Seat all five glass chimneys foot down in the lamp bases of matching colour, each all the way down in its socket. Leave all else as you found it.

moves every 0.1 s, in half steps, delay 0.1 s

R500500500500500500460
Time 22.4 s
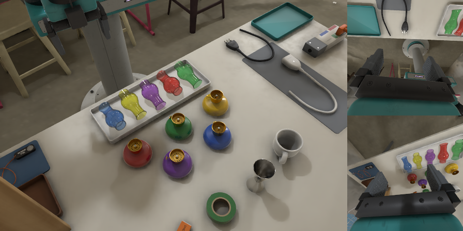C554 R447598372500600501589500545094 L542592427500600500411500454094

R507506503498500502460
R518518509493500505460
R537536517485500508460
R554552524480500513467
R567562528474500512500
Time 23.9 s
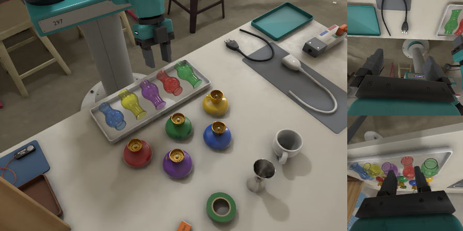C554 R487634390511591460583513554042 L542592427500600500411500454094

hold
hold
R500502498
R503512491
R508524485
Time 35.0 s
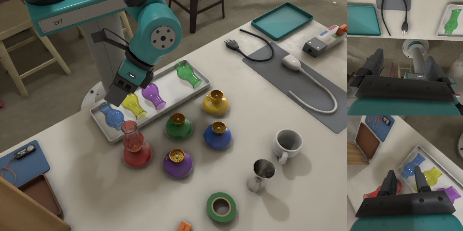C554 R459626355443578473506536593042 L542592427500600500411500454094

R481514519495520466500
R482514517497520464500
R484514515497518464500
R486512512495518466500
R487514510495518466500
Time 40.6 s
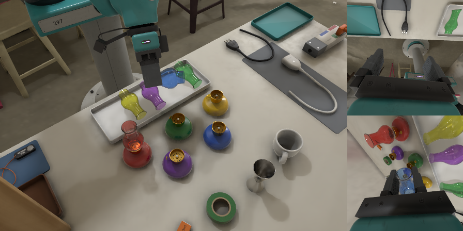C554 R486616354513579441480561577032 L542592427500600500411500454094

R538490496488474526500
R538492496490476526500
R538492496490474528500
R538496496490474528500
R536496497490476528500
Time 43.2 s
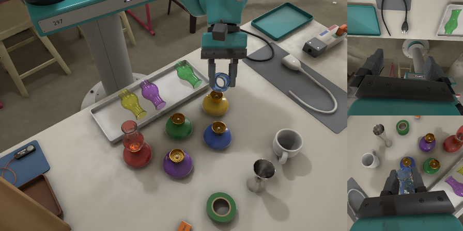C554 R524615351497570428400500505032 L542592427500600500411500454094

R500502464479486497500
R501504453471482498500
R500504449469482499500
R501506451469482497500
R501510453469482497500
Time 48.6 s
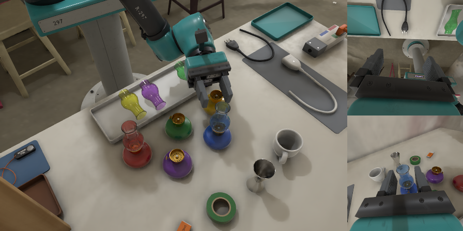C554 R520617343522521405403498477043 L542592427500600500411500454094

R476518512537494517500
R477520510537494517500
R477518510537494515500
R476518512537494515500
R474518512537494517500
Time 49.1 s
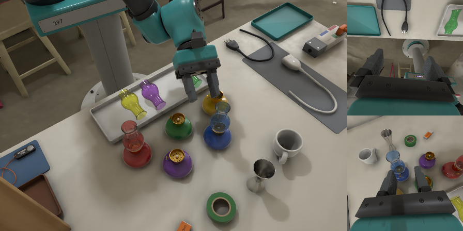C554 R513621347521557421405493470043 L542592427500600500411500454094

R476518512537496517500
R476518512537496515500
R476518514537494515500
R474518514537494517500
R474516514537494517500
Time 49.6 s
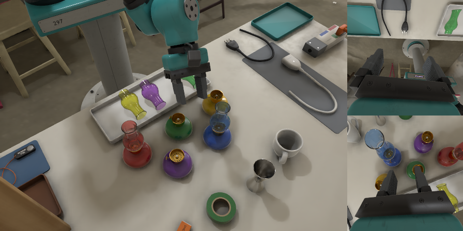C554 R507626350515581443408491463043 L542592427500600500411500454094

R474514514537496515500
R476514514535496515500
R476514514535494515500
R474514514535494517500
R474514514535496517500
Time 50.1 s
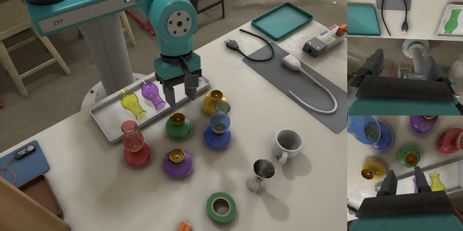C554 R499630354504597477411492454043 L542592427500600500411500454094

R474514516535496517500
R472514516537494517500
R472514516539494516500
R472512514537494517500
R474510514535494517500
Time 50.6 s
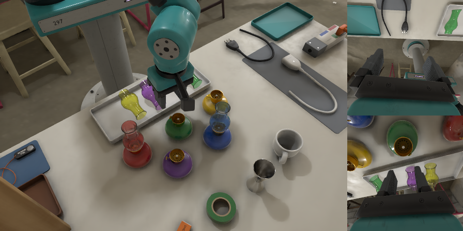C554 R492634358490599509415496448043 L542592427500600500411500454094

R476510514535494515500
R479508509528496514500
R485506506520498509500
R492504503511498504500
R496500501
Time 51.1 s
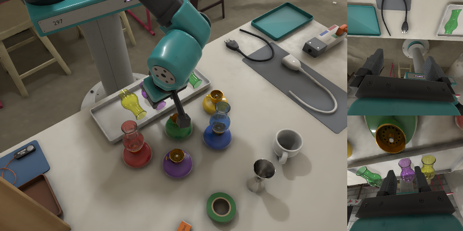C554 R487636361479593532417500444043 L542592427500600500411500454094

R498500500500500502500
hold
hold
R496510503500502500500
R493522507
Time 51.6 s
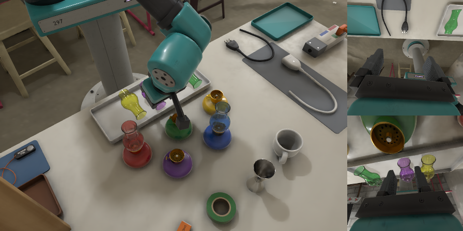C554 R487636361478592533417500444043 L542592427500600500411500454094

R492532511498502500500
R492534513498502500500
R492532511
R493524509
R497514505
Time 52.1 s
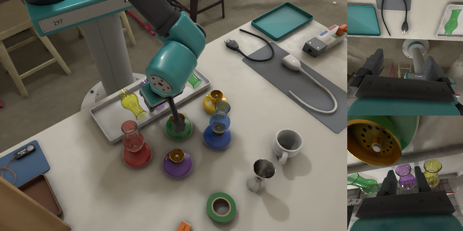C554 R485644364478592533416500445043 L542592427500600500411500454094

R500508502
hold
R500500500
R500498500500500500460
R500500500500500500460
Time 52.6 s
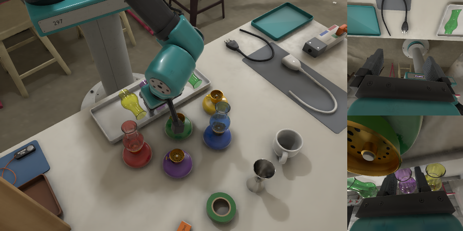C554 R484645364478592533416500445043 L542592427500600500411500454094

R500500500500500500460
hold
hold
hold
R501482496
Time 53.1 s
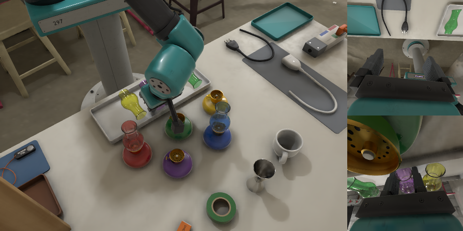C554 R484645364478592533416500445032 L542592427500600500411500454094

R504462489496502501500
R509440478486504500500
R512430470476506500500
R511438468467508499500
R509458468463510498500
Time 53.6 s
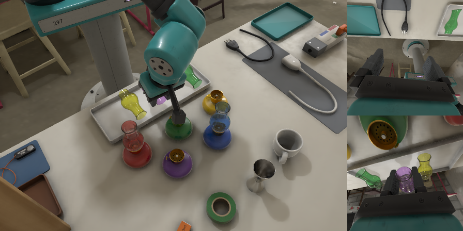C554 R487631358480596518414492450032 L542592427500600500411500454094

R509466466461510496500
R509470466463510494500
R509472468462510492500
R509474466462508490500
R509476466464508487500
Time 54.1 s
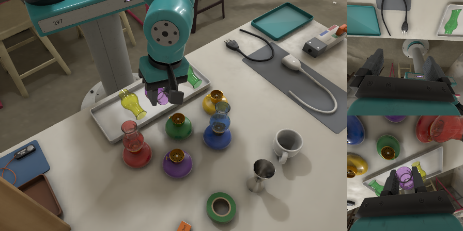C554 R489623350486598488409482462032 L542592427500600500411500454094

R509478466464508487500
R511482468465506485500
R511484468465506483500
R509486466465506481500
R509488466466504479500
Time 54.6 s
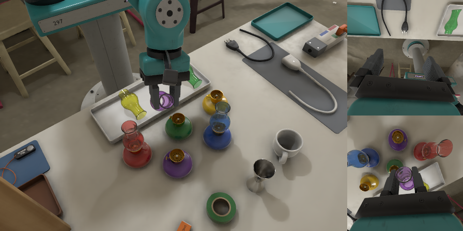C554 R492618341497590457405484474032 L542592427500600500411500454094

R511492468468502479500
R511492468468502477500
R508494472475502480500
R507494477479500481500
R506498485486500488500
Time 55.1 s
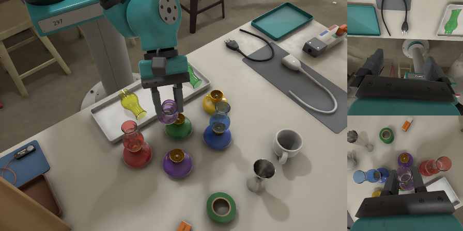C554 R495615333513573433402498479032 L542592427500600500411500454094

R501500492493500493500
hold
hold
hold
R509504454494500501500
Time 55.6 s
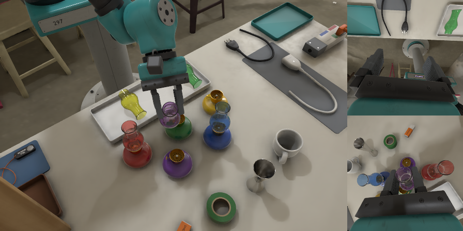C554 R495615332515571431402500479032 L542592427500600500411500454094

R519510412490500500500
R517514414490500500500
R511512440492500499500
R507508467
hold
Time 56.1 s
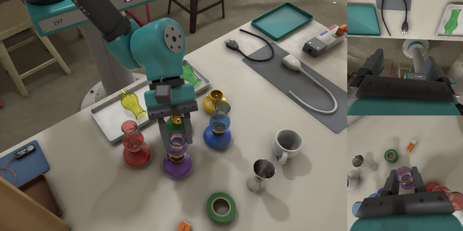C554 R499618315515566427402499479032 L542592427500600500411500454094

R500500500
hold
hold
R500504500
R500510498
R499510496500500498500
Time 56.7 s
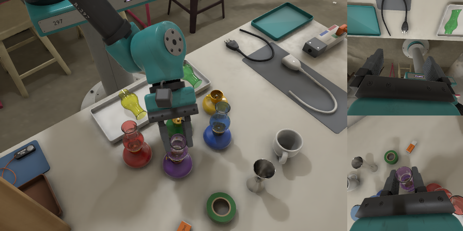C554 R499619314515566426402499479032 L542592427500600500411500454094

R499506494498500498500
R500504498492500499500
R500502502486500498500
R499500506483500496500
R499502508483500495500
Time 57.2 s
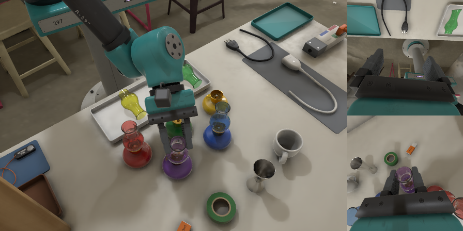C554 R499620314516560422402499479032 L542592427500600500411500454094

R499502508485500496500
R497502509485500496500
R497502509485500496500
R497504509486500498500
R499506506490500498500
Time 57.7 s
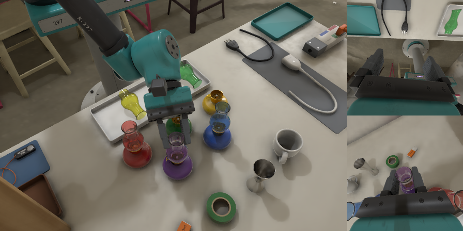C554 R498621317519547414402500479032 L542592427500600500411500454094

R499508504494500499500
R500508502
R500506502
R500506500
hold
R500506500500500500500
hold
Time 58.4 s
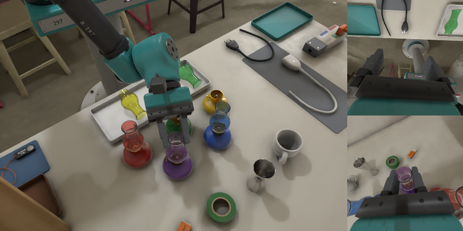C554 R498622317519544412402500479032 L542592427500600500411500454094

hold
R500500500
hold
hold
hold
R500500500500500500510
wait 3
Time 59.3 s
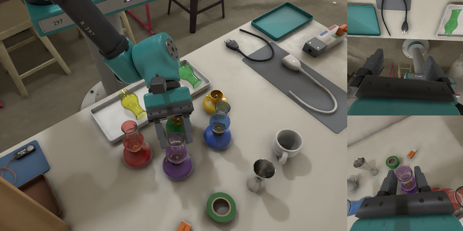C554 R498622317519544412402500479042 L542592427500600500411500454094

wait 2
R496490517
R494480537504500501500
R494476566513500508500
R495482586523498517500
R498494589529496520500
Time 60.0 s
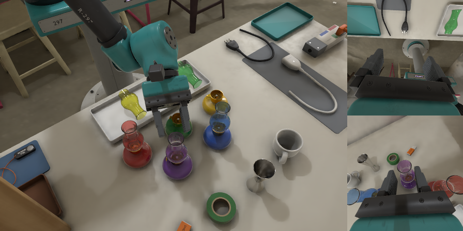C554 R497618328517550415402497478042 L542592427500600500411500454094

R500512579534498521500
R503520572536498521500
R506522568536496521500
R505520562535496519500
R507520562535494519500
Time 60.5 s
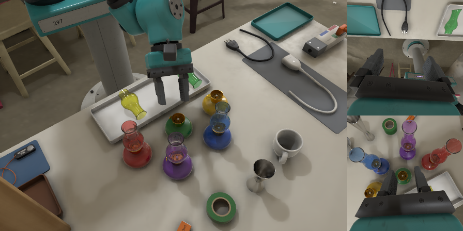C554 R497622348508576435405486472042 L542592427500600500411500454094

R509520557535494519500
R510520555535494519500
R512520553535494517500
R514518549537494517500
R517518544537494517500
